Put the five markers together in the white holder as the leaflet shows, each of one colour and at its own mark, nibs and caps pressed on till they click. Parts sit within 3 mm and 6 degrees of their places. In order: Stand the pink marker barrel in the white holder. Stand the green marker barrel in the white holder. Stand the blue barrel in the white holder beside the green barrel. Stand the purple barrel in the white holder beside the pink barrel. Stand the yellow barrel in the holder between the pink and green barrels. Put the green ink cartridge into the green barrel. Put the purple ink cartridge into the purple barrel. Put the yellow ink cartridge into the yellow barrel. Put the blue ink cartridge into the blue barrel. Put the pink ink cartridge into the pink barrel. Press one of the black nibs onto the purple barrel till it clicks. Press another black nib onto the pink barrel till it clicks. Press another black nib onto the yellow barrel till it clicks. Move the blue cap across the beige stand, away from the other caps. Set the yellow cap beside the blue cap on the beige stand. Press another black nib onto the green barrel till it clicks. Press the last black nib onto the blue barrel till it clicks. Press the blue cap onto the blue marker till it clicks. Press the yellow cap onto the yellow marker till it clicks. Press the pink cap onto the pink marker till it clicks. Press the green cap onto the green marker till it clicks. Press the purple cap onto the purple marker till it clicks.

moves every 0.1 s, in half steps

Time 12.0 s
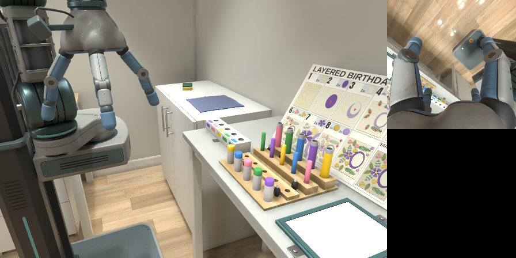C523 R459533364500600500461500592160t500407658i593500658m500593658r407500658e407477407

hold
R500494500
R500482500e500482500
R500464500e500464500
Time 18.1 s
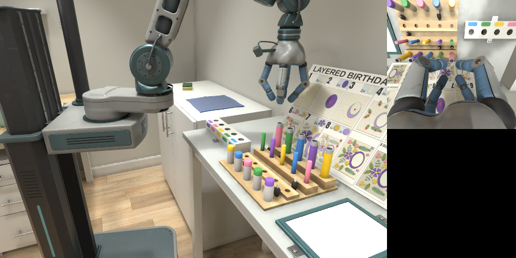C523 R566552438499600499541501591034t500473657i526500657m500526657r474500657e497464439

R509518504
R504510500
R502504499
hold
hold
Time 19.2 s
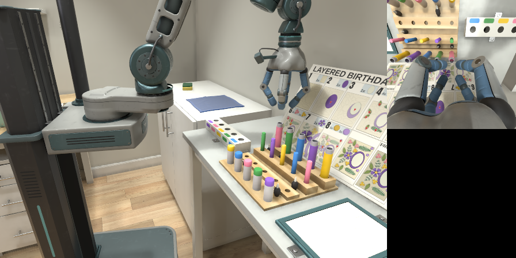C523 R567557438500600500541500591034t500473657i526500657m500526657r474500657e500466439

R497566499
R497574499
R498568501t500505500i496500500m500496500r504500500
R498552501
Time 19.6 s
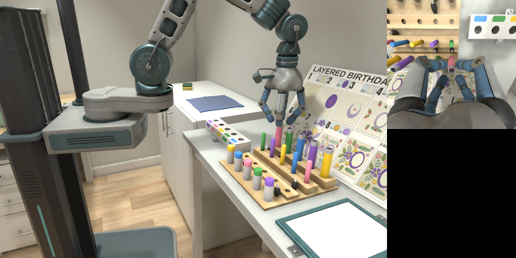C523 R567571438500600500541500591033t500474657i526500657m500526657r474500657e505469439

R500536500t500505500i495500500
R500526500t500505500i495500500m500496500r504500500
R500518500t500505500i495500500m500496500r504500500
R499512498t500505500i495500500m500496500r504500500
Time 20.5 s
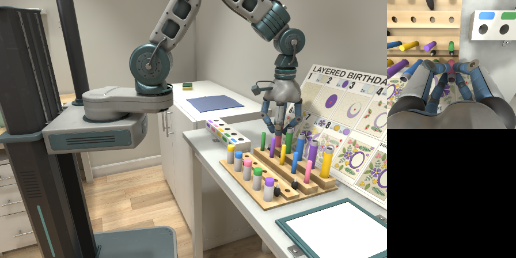C523 R567578438500600500541500591016t500484657i517500657m500519657r482500657e508470439

Rt500512494i483500490m500482491r517500491
R500492500t500511494m500483491
R500478500
R500460500
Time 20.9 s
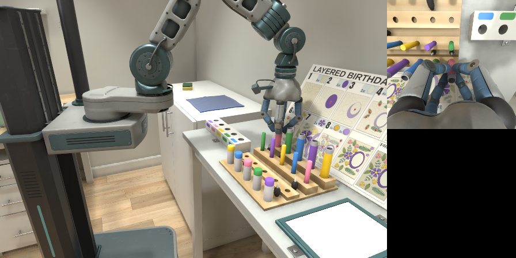C523 R567576438500600500541500591014t500485657i515500657m500518657r482500657e507470439

R498442501
R490438510
R474448528
R453462551
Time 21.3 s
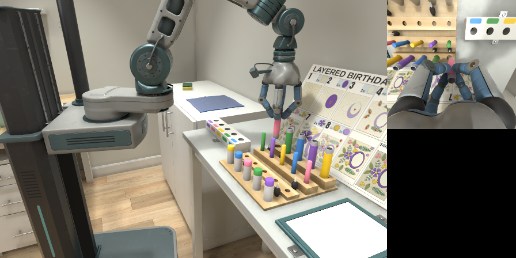C523 R564565441500600500541500591014t500485657i515500657m500518657r482500657e500466440

R437472572
R426480582
R424486585
R424490585
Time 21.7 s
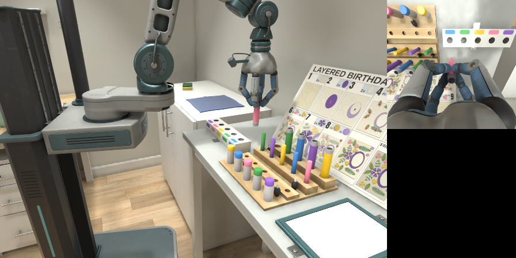C523 R550560457501600500541500591014t500485657i515500657m500518657r483500657e486461446

R424494585501498502500
R425498583
R429502578
R441508567
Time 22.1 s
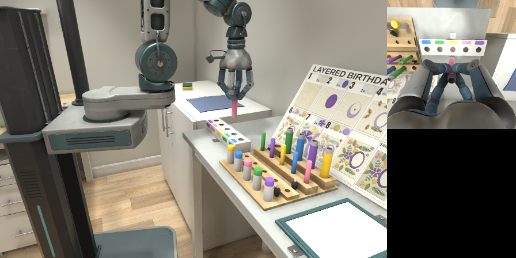C523 R534559474501600500540500592014t500485657i515500657m500518657r483500657e475459451

R455514550
R472518532
R485518518
R493514508
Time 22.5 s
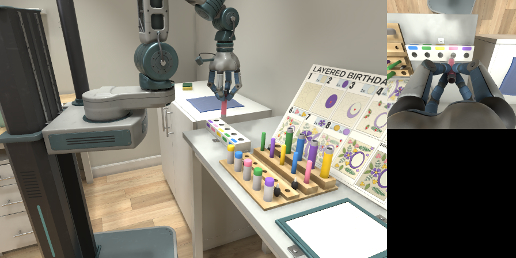C523 R527563482500600500540500592014t500485657i515500657m500518657r483500657e473459454

hold
R500502500
hold
hold
hold
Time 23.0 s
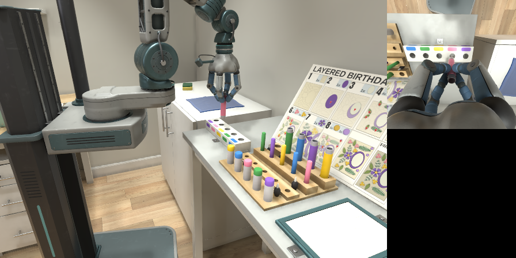C523 R527564482500600500540500592014t500485657i515500657m500518657r483500657e473459454

Rt500510495m499482490
hold
hold
R494506501
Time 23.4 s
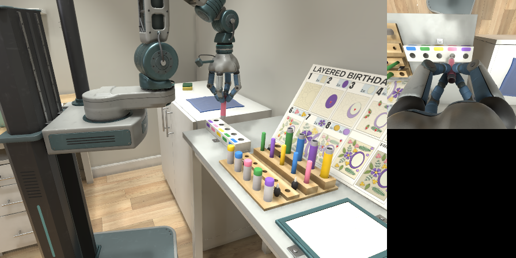C523 R527564482500600500540500592014t500485657i515500657m500518657r483500657e473459454

R490510503
R493514504
R498516501
R500520500
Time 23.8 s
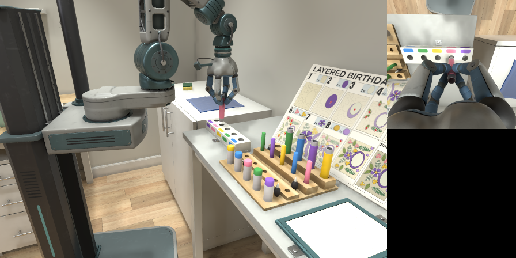C523 R526567483500600500540500592014t500485657i515500657m500518657r483500657e474459455

R500524500
R500526500
R500526500
R499526498
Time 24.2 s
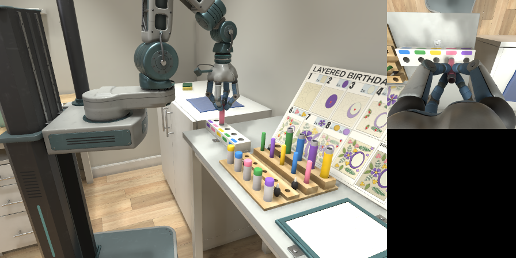C523 R525573483500600500540500592014t500485657i515500657m500518657r483500657e478459457

R499528498
R500526500
R500522500
R500514500
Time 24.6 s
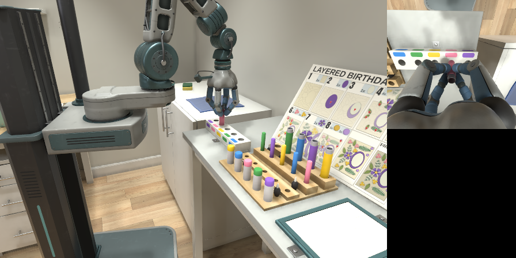C523 R525578483500600500540500592014t500485657i515500657m500518657r483500657e482460459

R500508500
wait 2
Rt500505498i492500496m499491496r509500496
Rt500500501i500500501m500499500r501500500
Rt500498500i502500500m500502500r498500500
Rt500496500i504500500m500504500r496500500
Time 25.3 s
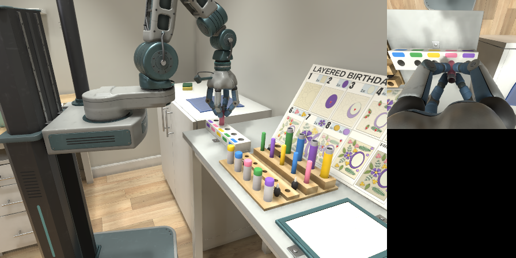C523 R525578483500600500540500592017t500483657i517500657m500520657r481500657e482460459

Rt500493499i506500499m500506499r494500499
Rt500493500i506500500m500506500r494500500
Rt500496500m500502500r497500500
Rm500500501r499500501
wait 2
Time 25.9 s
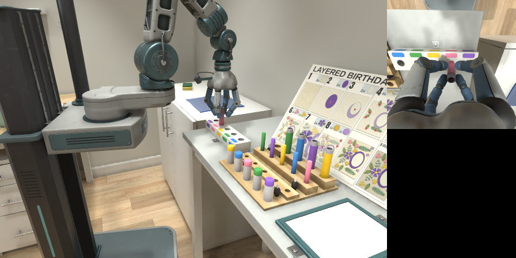C523 R525578483500600500540500592029t500476657i524500657m500524657r475500657e482460460

R499488498
R499474498
R500454500
R502442499
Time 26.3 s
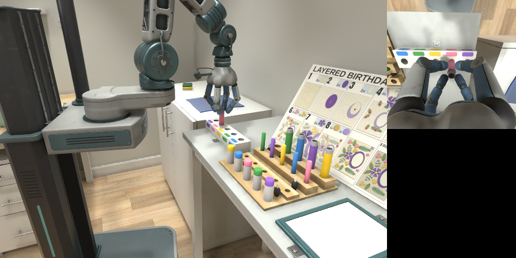C523 R525573483500600500540500592029t500476657i524500657m500524658r476500657e478459457

R511444487
R525456470t500497500i503500500m500503500r498500500
R543470449
R555478431m500502500
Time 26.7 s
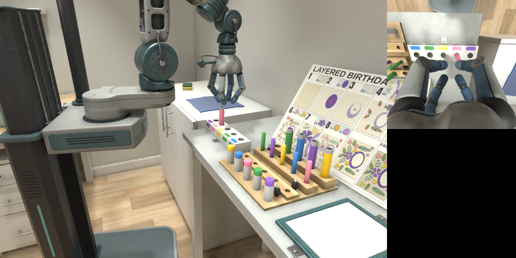C523 R530563477500600500540500592032t500474657i526500657m500526658r474500657e475459452

R563484420
R566490418
R566494418
R566496418
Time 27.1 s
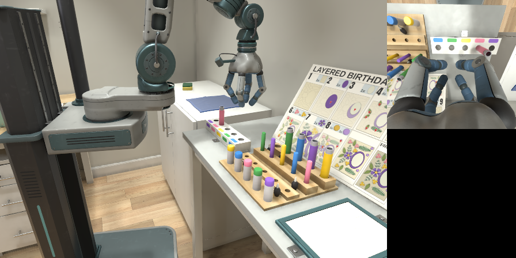C523 R544561460499600500540500592034t500473657i527500657m500526658r474500658e483460447

R566496418499502498500
R566496418
R566498418
R565502419
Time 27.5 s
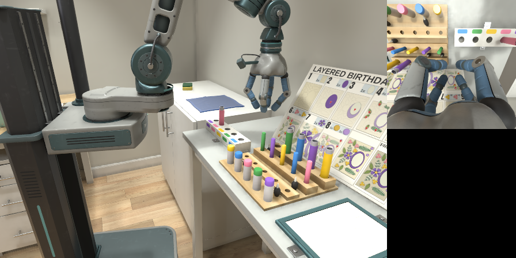C523 R558560442499600500541500591034t500473657i527500657m500526658r474500658e494463440

R558508427
R550512438
R538514454
R526516468
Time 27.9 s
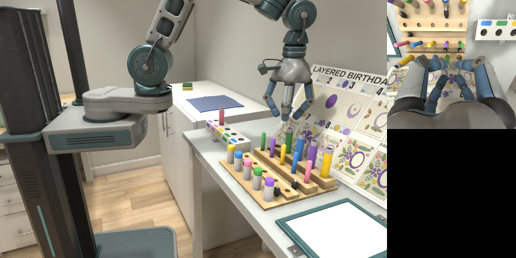C523 R569562429499600500541500591034t500473657i527500657m500526658r474500658e503468434

R514516483
R507514492
R501510497
R500504500
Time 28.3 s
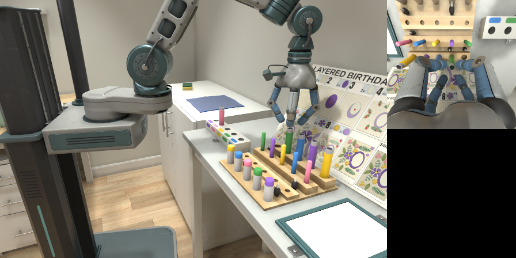C523 R571565426500600500541500591034t500473657i527500657m500526658r474500658e506469433

hold
hold
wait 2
R501510502
R501522502
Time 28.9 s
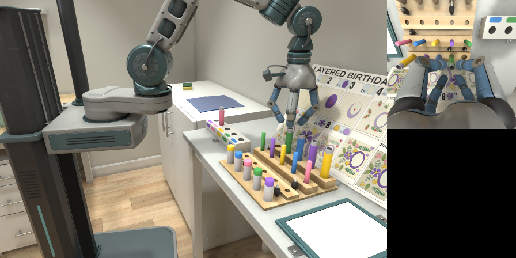C523 R571566427500600500541500591034t500473657i527500657m500526658r474500658e506470433

R501536502
R501544502t500504500i496500500m500495500r505500500
R500538500
R500528500t500504500i496500500m500495500r505500500
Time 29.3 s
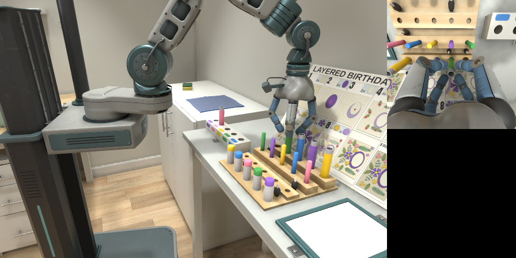C523 R571574427500600500541500591028t500476657i524500657m500523658r477500658e509472433

R500520500t500504500i496500500m500494500r505500500
R500516500t500504500i496500500m500495500r505500500
R500512500t500504500i496500500m500494500r505500500
Rt500504500i496500500m500494500r505500500
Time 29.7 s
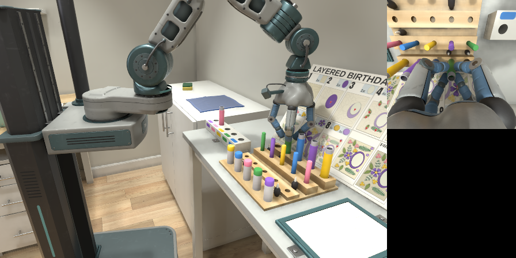C523 R571578427500600500541500591018t500481657i520500657m500518658r482500658e511473433

R500502500t500499500i496500500m500499500r505500500
Rt500501500i499500500m500497499r502500499
Rt500505497i493500496m500490495r508500495
Rt500510495i486500492m500484491r515500491
Rt500512494i482500490m500481489r519500489
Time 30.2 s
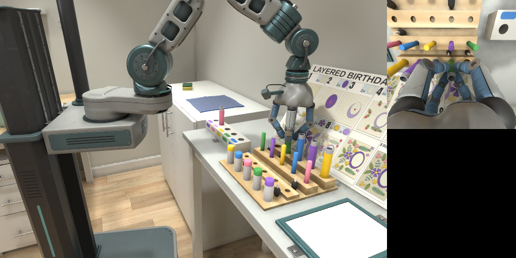C523 R571578427500600500541500591014t500482657i518500657m500516658r484500657e511473433

R500494500i483500491r518500490
R500482500
R500462500r517500491
R500440500
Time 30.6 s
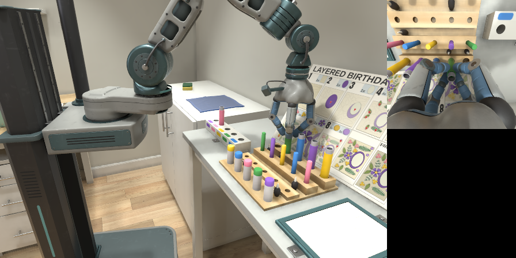C523 R571574427500600500541500591014t500482657i517500657m500515657r485500657e509472433

R494432506
R483438514
R465452531
R445466549
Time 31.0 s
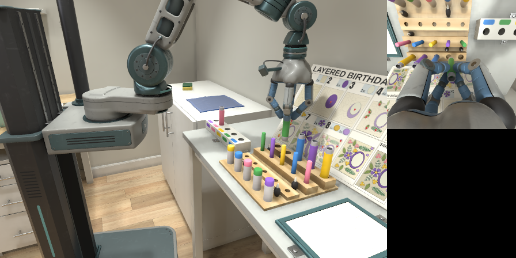C523 R567561430501600500541500591014t500482657i517500657m500515657r485500657e501467435

R431478561
R423488568
R420498570
R421504571
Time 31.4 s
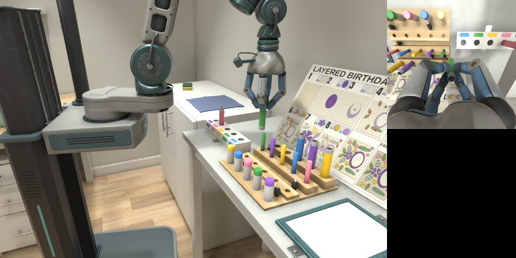C523 R552558444501600500541500591014t500482656i517500657m500515657r485500657e487461441

R425508567
R433514560
R445518549
R462520535
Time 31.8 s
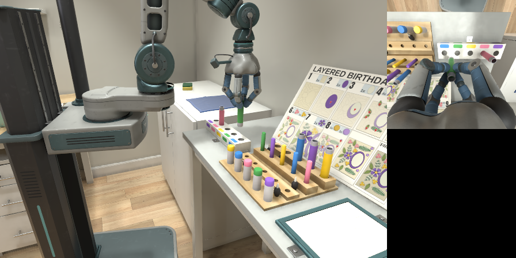C523 R538561456501600499541500591014t500482656i517500657m500515657r485500657e476459445

R477520520
R488518511
R496512505
R498506501
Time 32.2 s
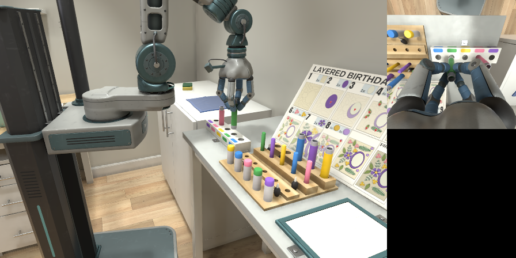C523 R534565459500600500541500591014t500482656i517500657m500515657r485500657e476459446

hold
hold
hold
hold
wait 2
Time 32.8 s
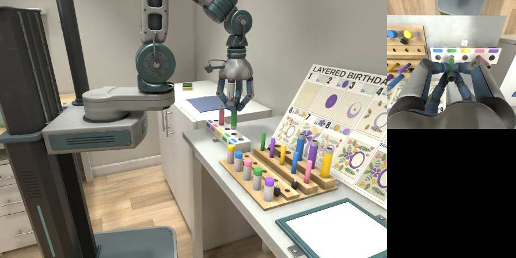C523 R534565459500600500541500591014t500482656i517500657m500515657r485500657e476459446

R503510501
R504518503
R504522503
R501520502
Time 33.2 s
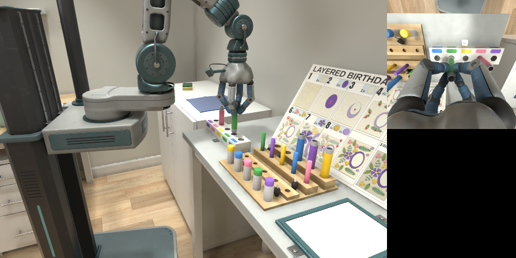C523 R535569460500600500541500591014t500482657i517500657m500515657r485500657e479459446

R500520500
R500522500
R500526500
R500528500
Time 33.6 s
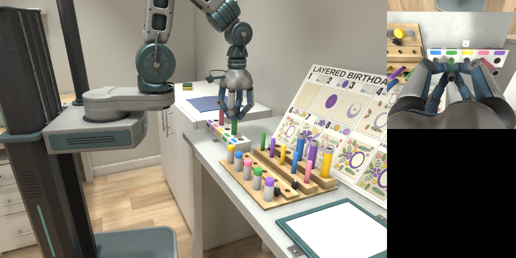C523 R535574460500600500541500591014t500482656i517500657m500515657r485500657e482460447

R500526500
R500522500
R500514500
R500508500
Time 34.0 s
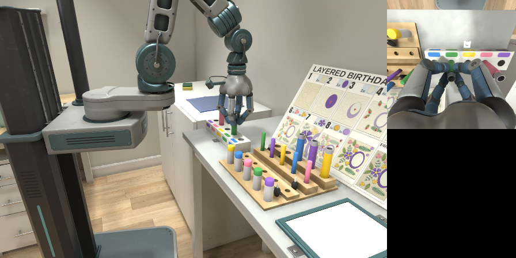C523 R535578460500600500541500591014t500482656i517500657m500515657r485500657e486461448

R500504500
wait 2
Rt500505498i492499496m500491496r509499496
Rt500501500i501500500m500501500r501500500
Rt500498500i502500500m500502500r498500500
Rt500496500i504500500m500504500r496500500
Rt500495500i504500500m500504500r496500500
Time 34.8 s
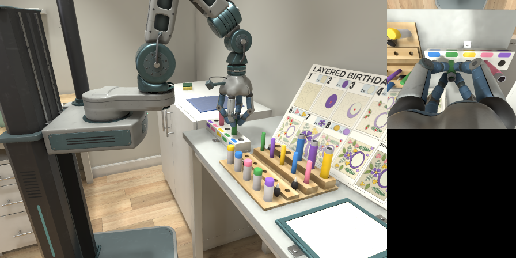C523 R535578460500600500541500591020t500479657i521500657m500518658r482500657e486461448

Rt500497500m500503500r497500500
Rm500505500r496500500
Rr496500500
Rt500499501
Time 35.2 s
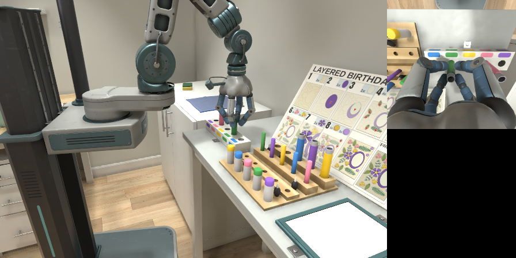C523 R535578460500600500541500591028t500477657i523500657m500523658r477500657e486461448

hold
Ri501500501
hold
Ri501500500
R500498500
R500488500
R500474500
R500456500
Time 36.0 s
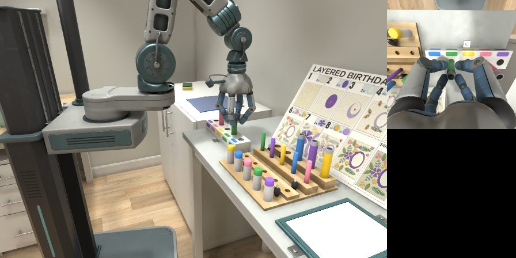C523 R535576460500600500541500591029t500476658i524500657m500524658r476500658e484460448

R501442497
R511444487
R526456472t500497500i502500500m500503500r497500500
R545470453
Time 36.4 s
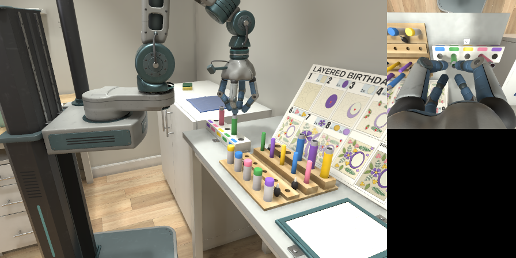C523 R537565457501600500541500591030t500476658i524500657m500524658r476500658e478459445

R558478436m500502500r498500500
R566484425
R569490423
R571494422
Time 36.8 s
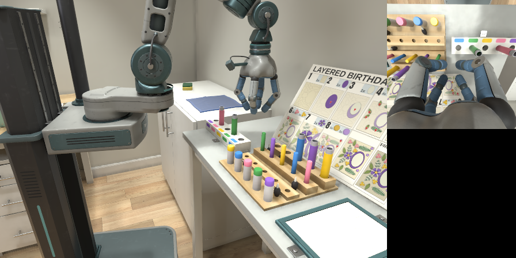C523 R550561442500600500541500591034t500473658i526500657m500526658r474500658e487461440

R571496422
R571498422
R570500425
R563506433
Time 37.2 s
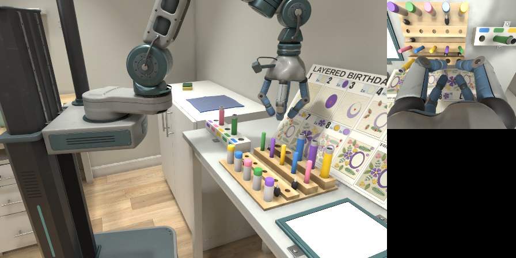C523 R565560426499600500541500591034t500473658i526500657m500526658r474500658e500466433

R553512443
R539516458
R527518471
R515516485
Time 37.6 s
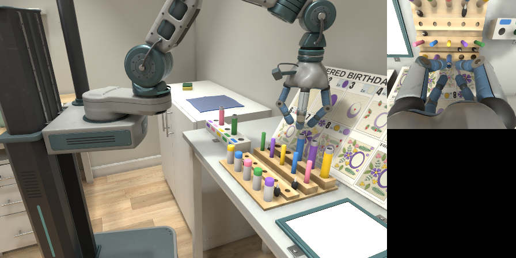C523 R574563416500600500541500591034t500473658i526500657m500526658r474500658e508472428

R507512492
R503508496
hold
hold
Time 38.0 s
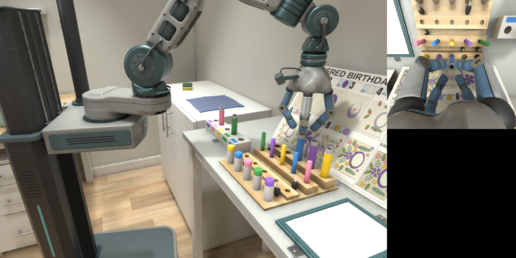C523 R575565415500600500541500591034t500473658i526500657m500526658r474500658e509473427

hold
hold
R501510502
R499522503
R498536501
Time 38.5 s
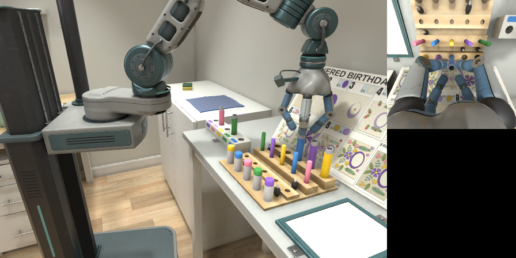C523 R575567415500600500541500591034t500473658i526500657m500526658r474500658e510473427

R500544500t500506500i496500500m500494500r505500500
R500540500
R500528500t500506500i496500500m500494500r505500500
R498520501t500506500i496500501m500494500r505500500
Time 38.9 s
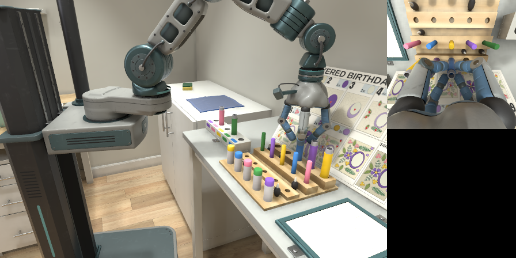C523 R575575416500600500541500591023t500479658i523500657m500521658r478500658e513476427

R500516500t500506500i496500500m500494500r505500500
R500510500t500506500i495500500m500494500r505500500
R500506500t500501500i494500500m500499500r505500500
Rt500500499i495500500r500500499
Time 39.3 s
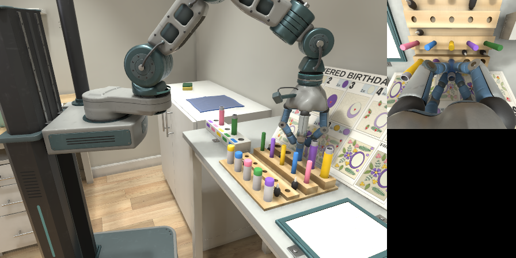C523 R575577416500600500541500591016t500483659i518500658m500518659r482500658e513476427

Rt500505498i497500499m500494497r504500498
Rt500510496i491500495m500486494r511500495
Rt500514494i485500491m500480490r518500491
Rt500515493i482500490m500478489r519500490
R500496500t500514493i483500490
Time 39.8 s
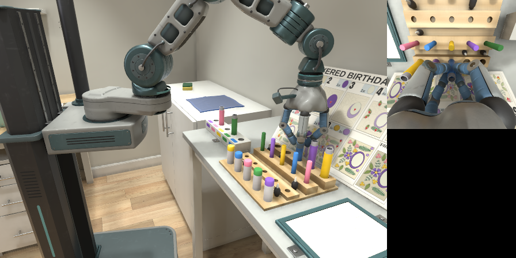C523 R575578416500600500541500591013t500484658i516500657m500517658r483500657e514476427

R500482500m500479489
R500458500
R498432501t500512494i486500492m500482490r516500492
R492418507t500510495i489500494m500484492r513500493
